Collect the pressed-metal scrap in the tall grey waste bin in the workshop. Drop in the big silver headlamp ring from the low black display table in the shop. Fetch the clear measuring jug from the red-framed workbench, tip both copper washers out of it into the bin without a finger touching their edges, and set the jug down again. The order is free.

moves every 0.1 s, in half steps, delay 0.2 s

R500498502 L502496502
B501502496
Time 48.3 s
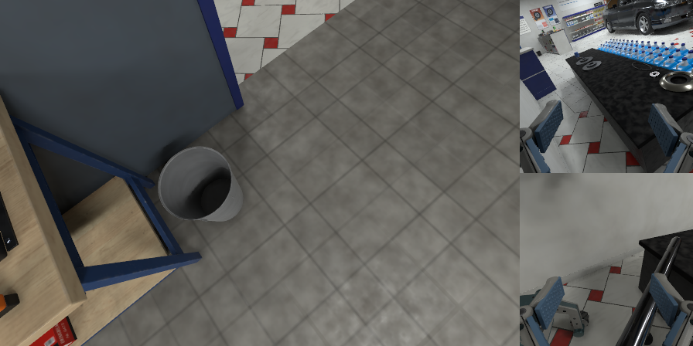C571 R177651559511515402401500489096e249623620 L199600399401510496500532595096e310611455

B504507485
B508513470
B512519456
B516524445
B518528436
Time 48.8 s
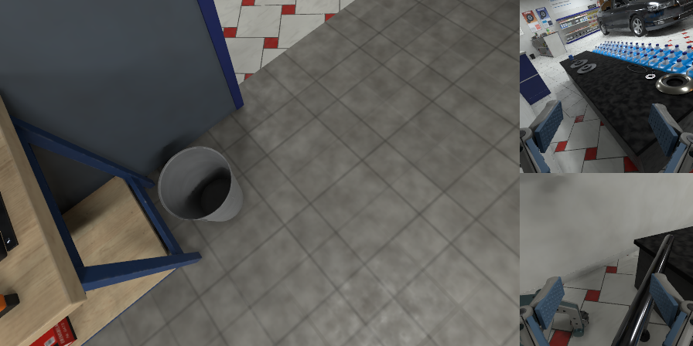C571 R176651562505515401400500495096e251623618 L188600401401510503506533594096e305610451

R502496496 B520530429
B521530427
B520529429
B519528433
B517525441
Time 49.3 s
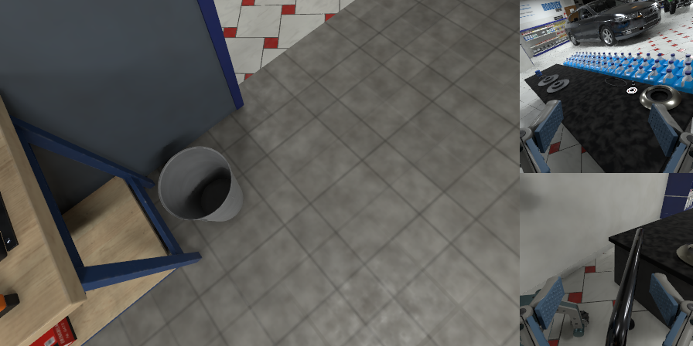C571 R174651568480516403402500520096e261623605 L146600409404510527529532590096e273610430

B514521452
B510515465
B506509478
hold
hold
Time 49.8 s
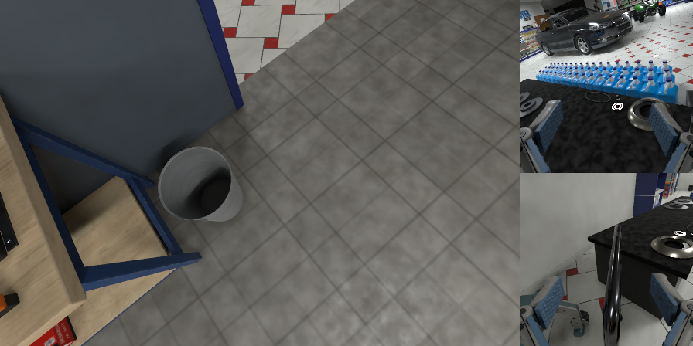C571 R174651574462516409408500538096e267623593 L116601423411510545545532583096e241610419

hold
hold
hold
L500498498
hold
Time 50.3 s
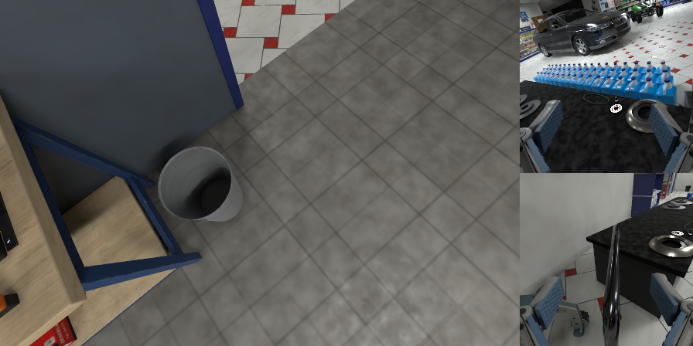C571 R174651575462515409408500538096e267623593 L116600424411510545545532583096e241610419

hold
hold
Le503494492
Le510476469
Le514462452
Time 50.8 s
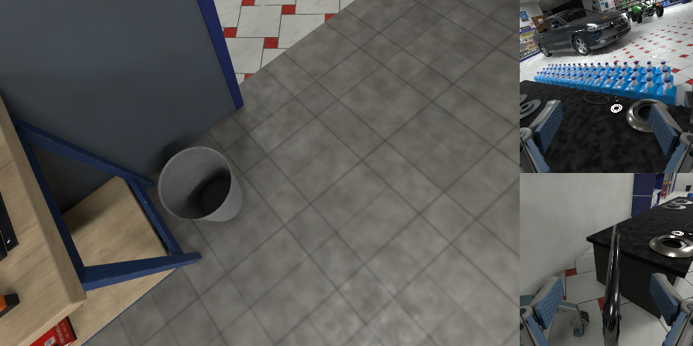C571 R174651574462515409408500538096e267623593 L116600424411510545545532583096e241610418

Le514456448
R500492500 L497494504502500502500e505462457
R498484500502500502500 L486486514509500505500e489484479
R494468501504500503500 L467478528517498510500
R488450499504502503500 L443468547526498517500
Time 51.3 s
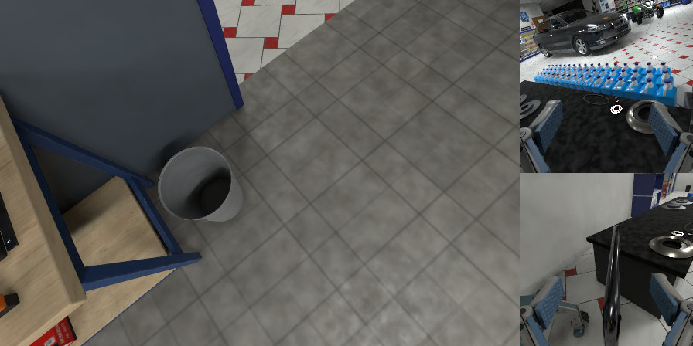C571 R174650574462515409408500538096e267623593 L115600424411509545545532583096e244602408

R482432498507502505500 L425460561534496518500
R477416497509502509500 L412456569540494517500
R475406497509502509500 L406460572544490513500
R475406497509502509500 L402472574543488503500
R475404497509502509500 L402486574537486493500
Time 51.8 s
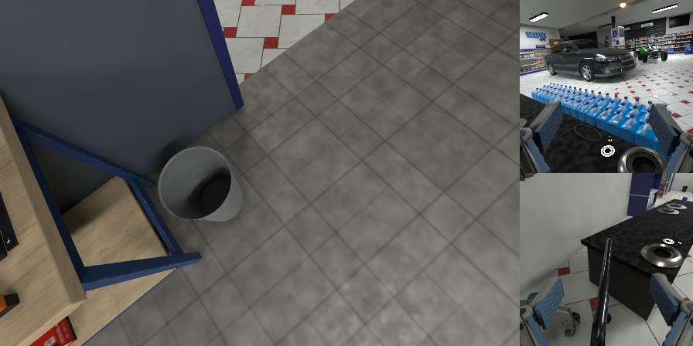C571 R168631573460521411408491539096e266623595 L093590440410480539538508592096e222614423

R475402497511502509500e463498512 L403500578535486486500
R475406497509500509500 L413512577528486479500e401440447
R475408497509500509500 L422528574519486472500e393416430
R477410497509502509500 L433548564510486463500e394414452
R477408497509502509500 L441562563503488455500
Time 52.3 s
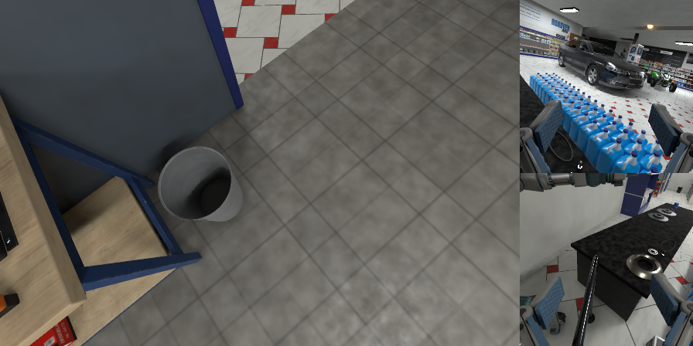C571 R162608572457526413410481539096e259622598 L070590459404482523527478594096e201610425

R475406497509502511500 L453568560494488450500
R476406499509502511500 L466574552486490447500
R475404497509502509500 L481574541481492444500
R477404497509502509500e422468523 L493570525477492444500
R478408499509502509500e424464521 L503564512475492447500
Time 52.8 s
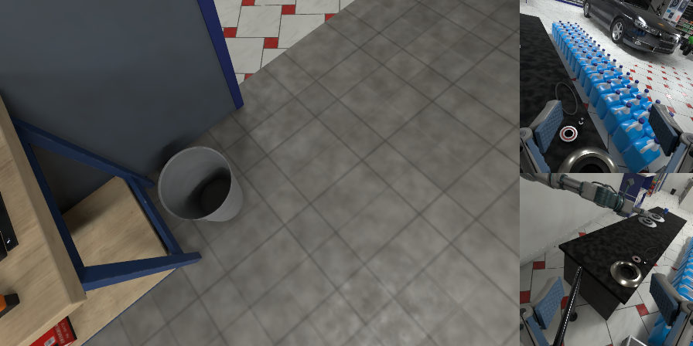C571 R154581571453531417413469538096e240616607 L055611475404528509502476597096e172589423

R480418498509502507500e432462518 L512556503476494451500
R484432498507502507500 L516544496477496458500
R490452499505500505500 L515530494482496470500
R496470500502500504500 L512516497490496481500
R500484500
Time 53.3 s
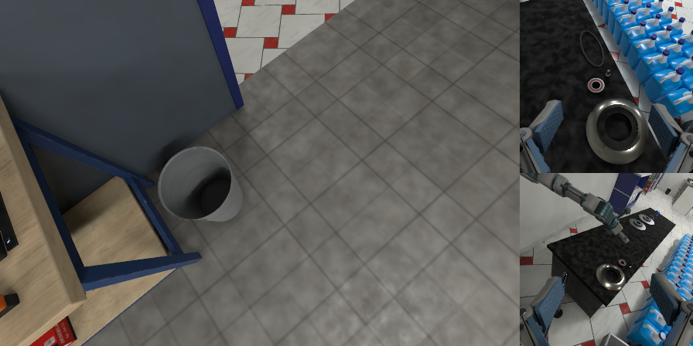C571 R148562570450534421415461536096e224607612 L057626475422563494491498600096e162582430

hold
L502496500
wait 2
L502494502
R504496502 L504492502
R504496503 L504490502
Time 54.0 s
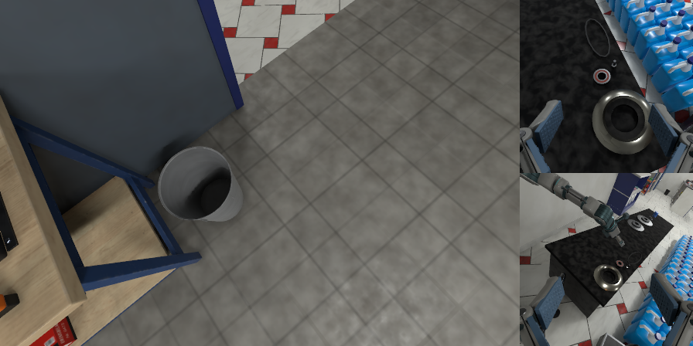C571 R148560570449534421416460537096e223606612 L057627475425566493490500600096e162582431

R504496503
hold
hold
hold
R502502500e501504506 L502502502e499512508
R502514502e504510518 L504514502e497520506
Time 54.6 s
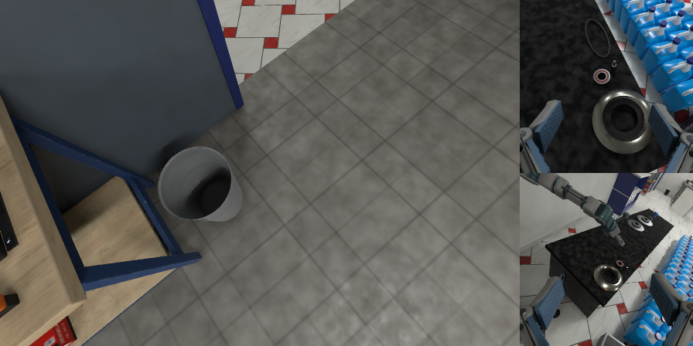C571 R148560570450534421416460537096e223606612 L057626475425565493490500600096e162581431

R502526502e505520524 L504528502500500498500e494528503
R500534502e503530524 L502534500e494538501
R502542502e505538522 L502542500e494546501
R502550502500500498500e508542519 L502550500e494548503
R502550502e508542517 L502548502e494546503
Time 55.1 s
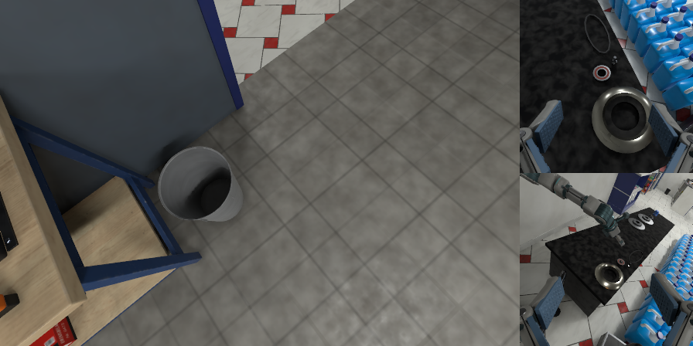C571 R148566570449534421416460537096e224611616 L058633475425566493490500599096e161587430

R502542502e504540516 L502540502e494544501
R504538500e500540514 L504540500498500500500e492544499
R502538500e498540514 L504540500e492544499
R502542502e500542514 L502540502e492546499
R502538502e498542514 L502536500e492546499
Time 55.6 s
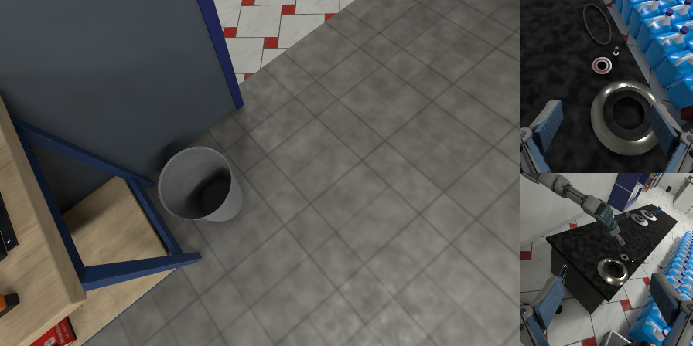C571 R148580570450535421415461537096e226624622 L058647475426566492490501599096e160602429

R502538502e496540515 L502538500500500500500e494546499
R502540500e498540514 L502538500e492546499
R502542500e498542514 L502540500e492548499
R502538502498500500500e496542515 L502538502e492548499
R502538502e496540515 L502538502500500500500e492546499
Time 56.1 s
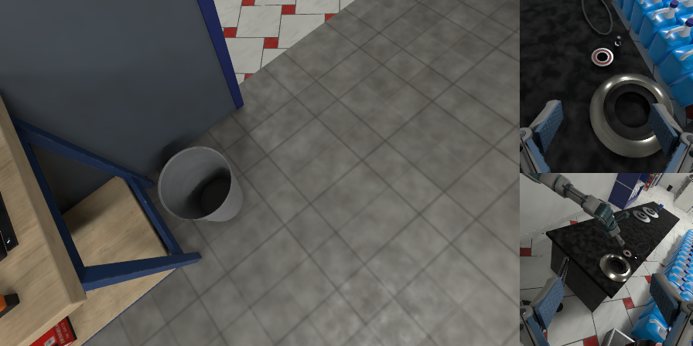C571 R148591570450535421415461537096e226633625 L058658475426566492490501599096e159612427

R504538500e496540515 L502536500e492546499
R504538500e496538515 L500536498e492546499
R502538500e496538517 L500536500e492546499
R502536500e494536519 L500534502e492544497
R504534502e494534519 L500532502e492544497
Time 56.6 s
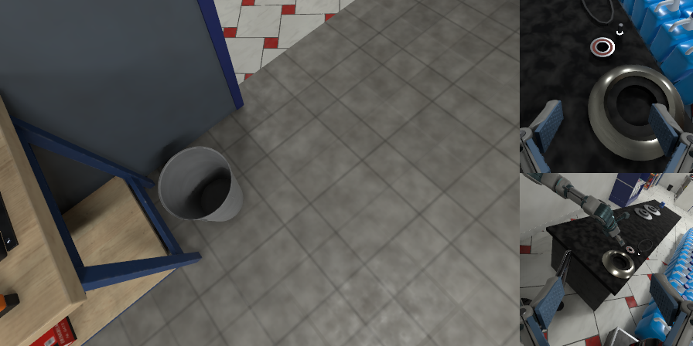C571 R148602570450535421415462537096e225644630 L058670475426567492490501599096e158624426

R504530502500500502500e494532521 L500528500e492544497
R504524500e489528524 L500520500500500502500e491540495
R502514500e489518524 L500510500e491532495
R504504500500498502500e496502521 L500498502500500502500e494516499
R504496502
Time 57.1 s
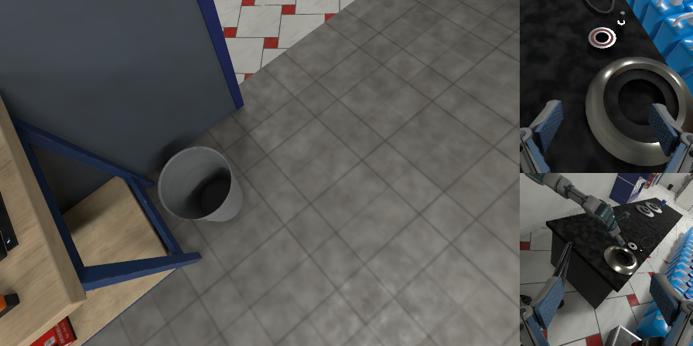C571 R148612570449535421416461537096e223654637 L058679475426566492490500600096e155637423

L502494500
hold
hold
R502500500 L498510498
L492522497
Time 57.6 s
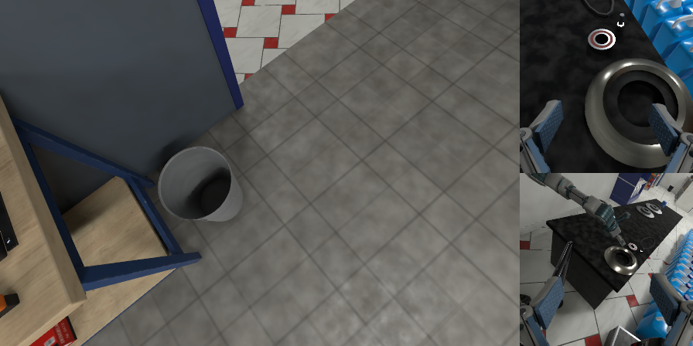C571 R148612570450534421416460536096e223653639 L057678475425566492490500600096e155636423

L481542494500500498500
L473556491502500496500
L471566491
L471566489500500498500
L475560493500502498500
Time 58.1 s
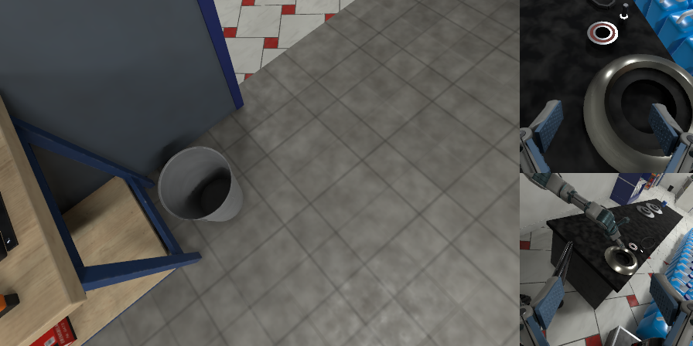C571 R148612570450534421416460536096e223653639 L052689474426567493490500599096e154640428

L479548496
L486538498
L490530499
L494520501
L496510500
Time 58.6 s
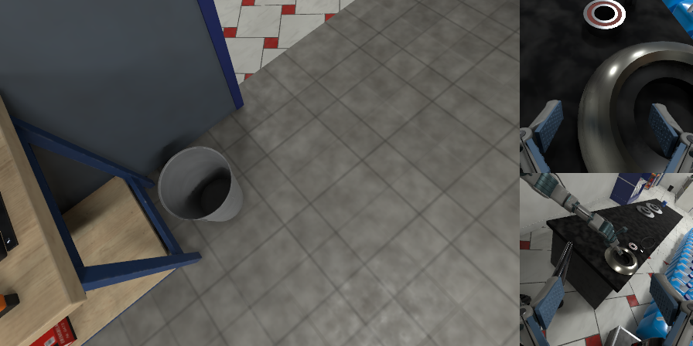C571 R148612570450534421416460536096e223653639 L046704472427568493491500600096e151644436

hold
hold
L502496500500498500460
L502496500500498500460
L502496500500500500460
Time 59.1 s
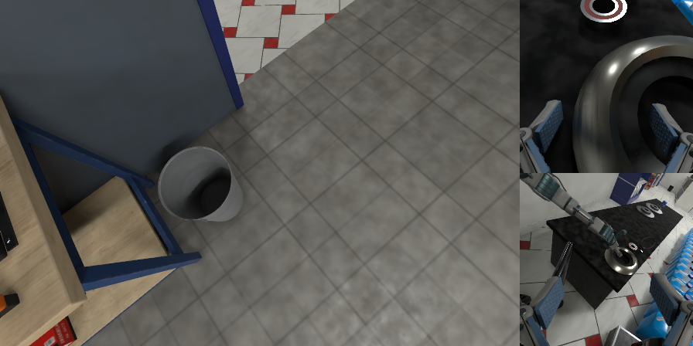C571 R148612570450534421416460536096e223653639 L045707472427568493491500600096e151644438

L502496500500500500460
L504500500500500500460
L502500500500500500490
L502500500500500500490
L502500500500500500490
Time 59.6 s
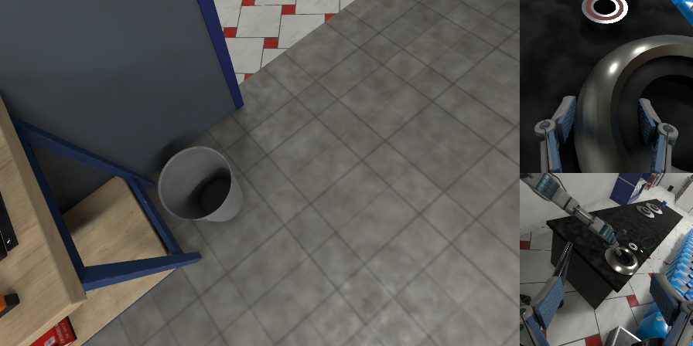C571 R148612570450534421416460536096e223653639 L045706472427568493490500600069e151644438

hold
L502492500
L502482500
L502460500
L504436502
L514418502
L523408503
L529400505
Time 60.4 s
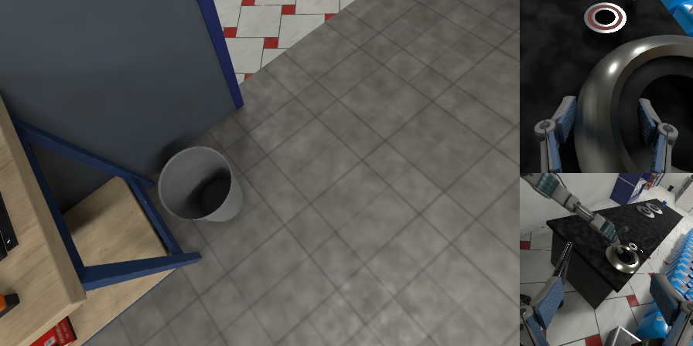C571 R148612570450534421416460536096e223653639 L045700472427568492490501600069e151642434

L535396506
L542400511502502500500
L547408523502506500500
L559424539502512500500
L566438550502514500500
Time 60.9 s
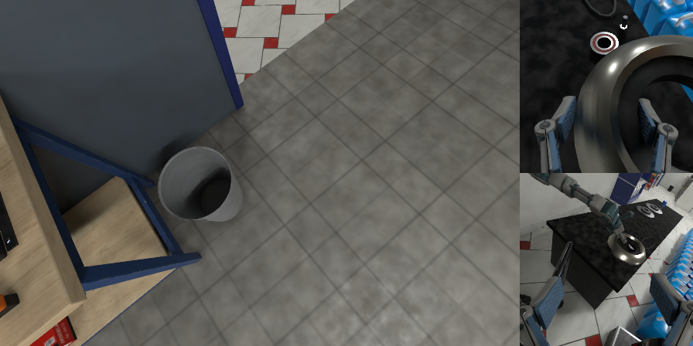C571 R148612570450534421416460536096e223653639 L055673474427568493492501600069e153632421

L574446560502516502500
L576450565502520500500
L578452565502520500500
L576450565504520500500
L576452565504520500500
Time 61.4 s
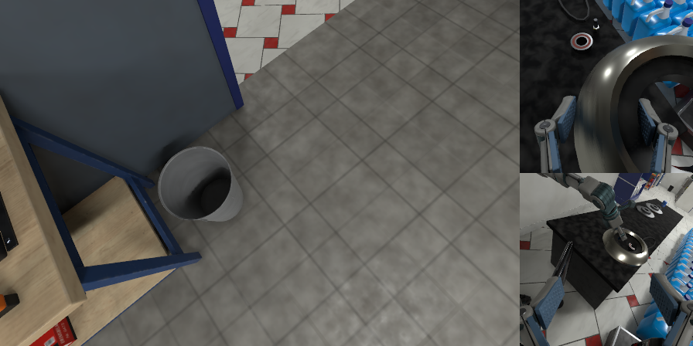C571 R148612570450534421416460536096e223653639 L072660487427568503506501600069e154629418

L576452565502520500500
L574454564502518500500
L567458556502516500500
L552466544502514500500
L534478528502510500500
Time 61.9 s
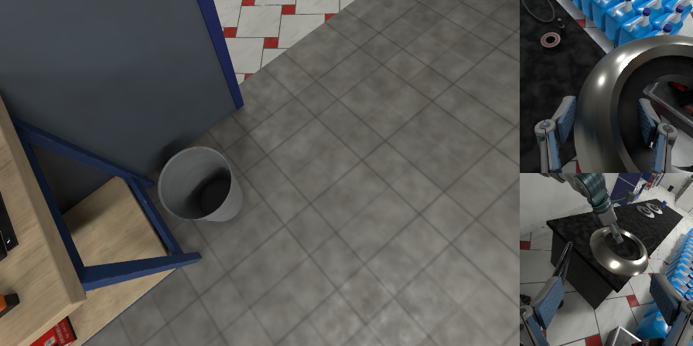C571 R148612570450534421416460536096e223653639 L091649503429568516523501597069e152629420

L518486514
L507492505
hold
L502494500504500500500
L502494500
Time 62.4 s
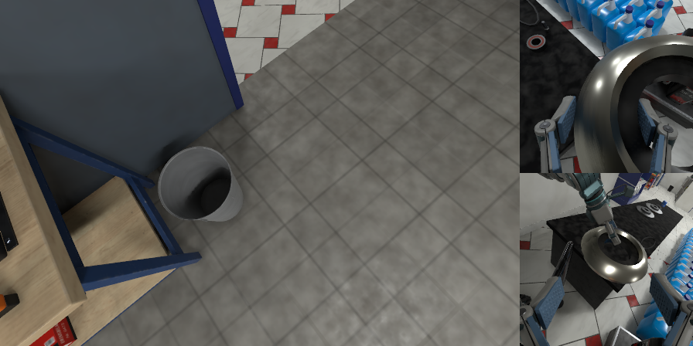C571 R148612570450534421416460536096e223653639 L099644510430568521530501595069e150629422

hold
hold
B499497499
B497491497
B495484495
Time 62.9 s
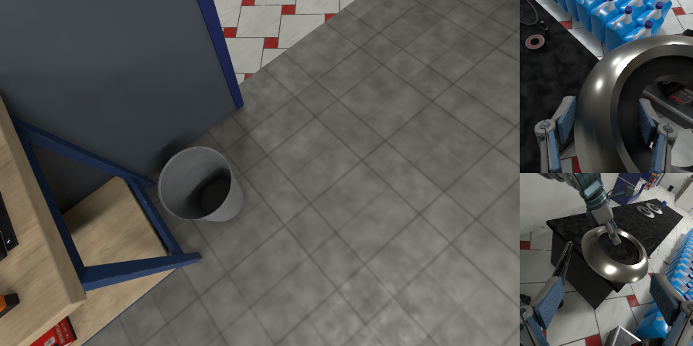C571 R148612570450534421416460536096e224653639 L099644510430568522530500595069e150629423

B493478493
B491472491
B489467489
B487461487
R504496502 B485456485
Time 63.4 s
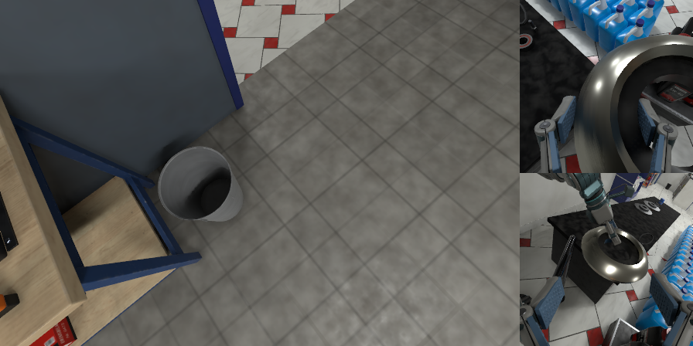C571 R155612580448535422416460538096e232653647 L104644521431568524532500595069e154629433

B483451483
B482447482
B480443480
B479440479
L504494502 B479437479
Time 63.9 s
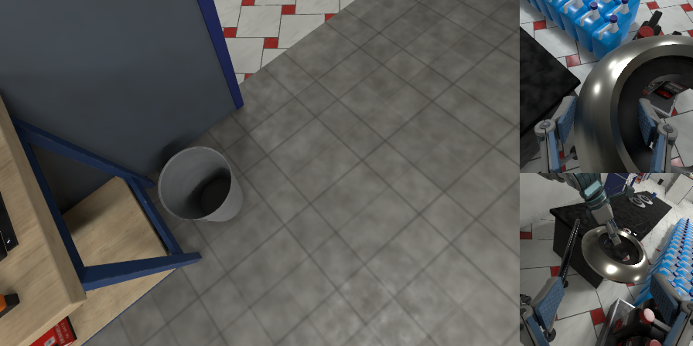C571 R177612610443535425419460543096e262653675 L122644554432568528539500592069e167629467

B477433477
B477433477
B476431476
B476432476
L502496498502500498500 B476431476
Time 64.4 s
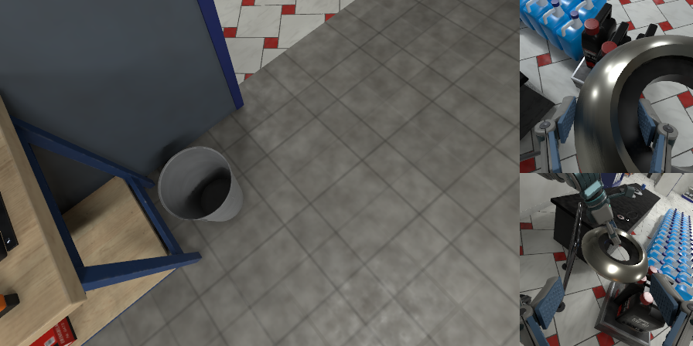C571 R204612643438534430423460549096e290653698 L146645591435568533545500589069e182629497

B477431477
B477432477
B477434477
B478437478
B479439479
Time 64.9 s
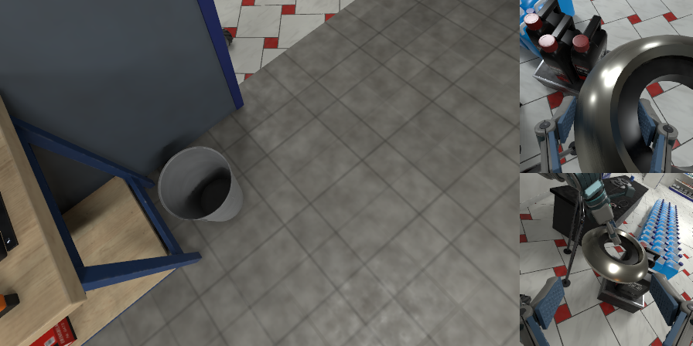C571 R239612678432534436427460556096e329653725 L176645632438568539553500585069e205629534

B480443481
B482447482
B484452483
B485456485
B487461487
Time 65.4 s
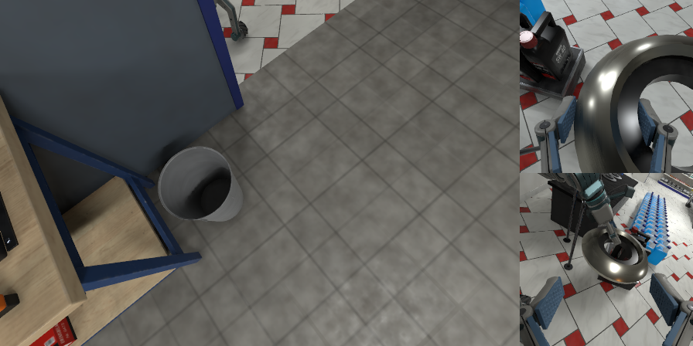C571 R276612708426534442432460562096e372653749 L209644667441568544560500580069e230629570

B489466489
B491472490
B492478492
B495484495
B497491497
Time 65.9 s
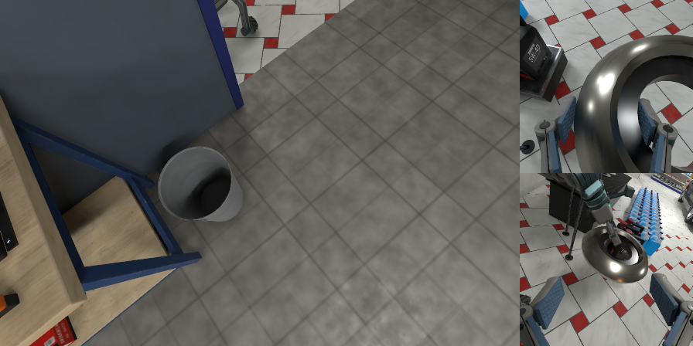C571 R296612723424534445435460565096e391653759 L227644685443568546564500577069e243629585

hold
B497499500
B493497500
B488493499
B484490499
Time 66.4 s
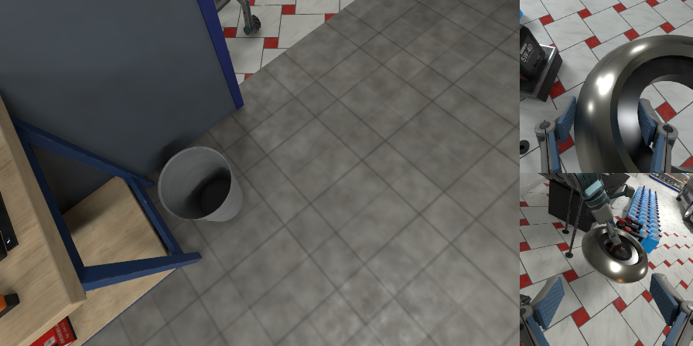C571 R299613724424535445435460565096e395653760 L231645687444569547564500577069e246629586

B479488499
B475486498
B470484497
B466482497
B463480497
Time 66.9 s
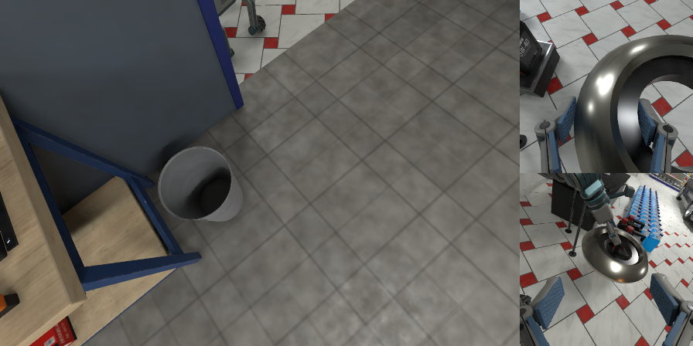C571 R312612723423535446436460566096e410653757 L243645686444568547565500576069e259629586

B459478497
B455476497
B452474497
B449472496
B446470495
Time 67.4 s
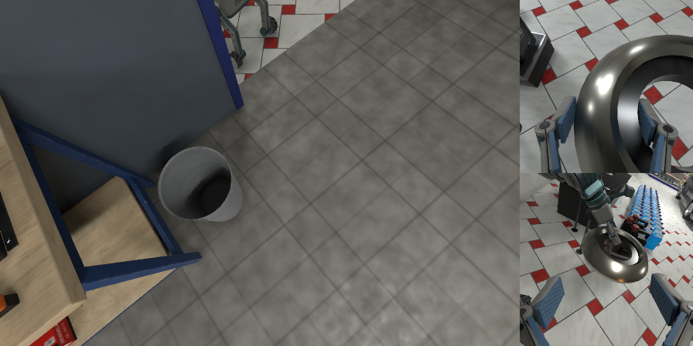C571 R338612719423534447437460567096e437653752 L268644683445568548565500576069e284629582

B444469495
B441468496
B440467496
B438467495
B436466495
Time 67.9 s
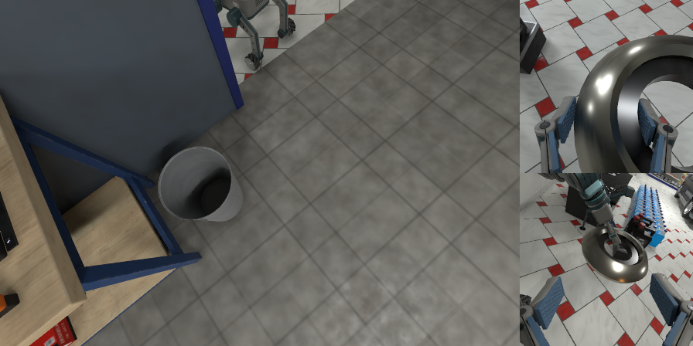C571 R369612714422534448438460568096e466653746 L299645679446568549567500575069e311629578

B434464495
B435464495
B435464494
B434464494
B434465495
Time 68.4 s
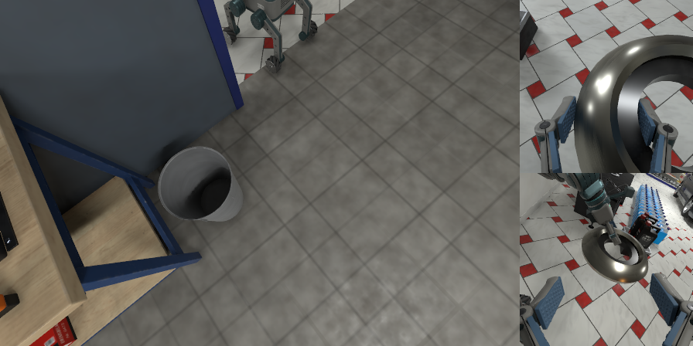C571 R410612706421534450439460569096e507653736 L339644672446568550568500573069e348629572

B435465495
B436465495
B436465495
B438466495
B440467495
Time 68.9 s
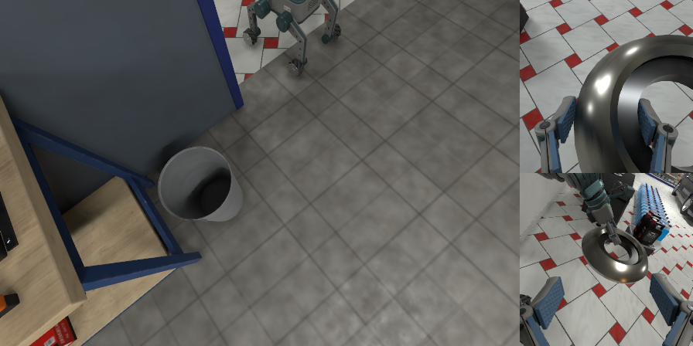C571 R450612698420534451440460570096e548653726 L379645666447568551569500572069e387629565

B442468496
B445470496
B446471496
B449473496
B453474496
